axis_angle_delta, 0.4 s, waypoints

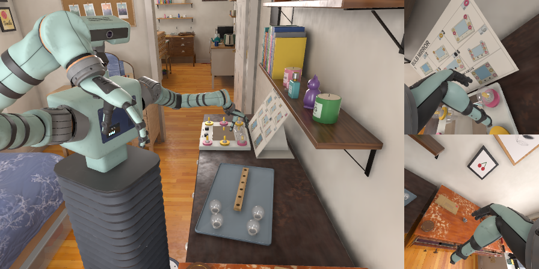R 452 -330 494, 0 0 -100, 100 0 0, 81, tips 13 -10 103, 18 89 104, 3 90 105. L 345 561 125, 0 1 -100, -66 -75 -1, 80, tips 12 7 104, 18 -85 105, 3 -86 105. Base. Camera 810 -661 713, -44 79 -43, 88 48 -2

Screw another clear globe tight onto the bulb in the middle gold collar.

right position: 0.0 0.0 0.0; rotation: 0.97 -0.22 0.10 0.1
left position: 4.6 -15.1 -0.3; rotation: -0.03 0.00 -1.00 19.3; gripper: 8.0; thumb: 0.0 0.0 0.0; index: 0.0 0.0 0.0; middle: 0.0 0.0 0.0
base: 0.0 0.0 0.0
